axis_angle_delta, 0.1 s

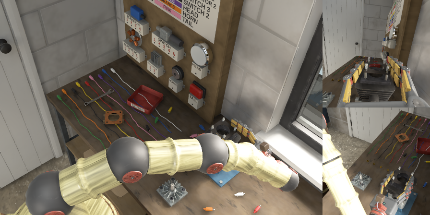R 597 -384 239, 51 86 1, 85 -51 15, 80. Base. Camera -320 -410 1306, 65 21 -73, 32 -95 2

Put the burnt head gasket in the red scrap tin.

position: 0.0 0.0 1.2; rotation: 0.76 -0.21 0.62 0.1; gripper: 7.5
base: 0.0 0.0 0.0
